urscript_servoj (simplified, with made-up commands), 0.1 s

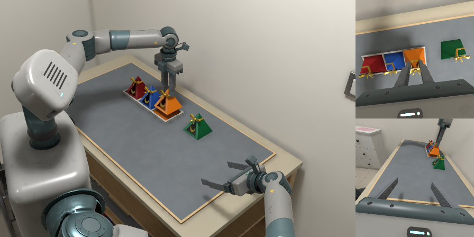R joints 68 26 -82 85 -52 52 -72, 585 88 105, -26 85 -47, 96 29 0, 116. L joints 87 67 -89 79 -91 88 30, 608 588 121, 0 0 -100, 32 -95 0, 31. Torso joints 689. Base. Camera 39 -761 1115, 33 72 -61, 91 -40 2
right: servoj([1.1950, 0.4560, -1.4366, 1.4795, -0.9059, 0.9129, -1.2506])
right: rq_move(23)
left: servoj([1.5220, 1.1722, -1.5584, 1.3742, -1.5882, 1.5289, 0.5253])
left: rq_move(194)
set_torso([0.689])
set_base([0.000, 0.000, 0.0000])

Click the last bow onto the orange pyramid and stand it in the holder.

left: servoj([1.5203, 1.1722, -1.5587, 1.3778, -1.5885, 1.5270, 0.5289])
left: rq_move(213)
set_base([0.000, 0.000, -0.0002])
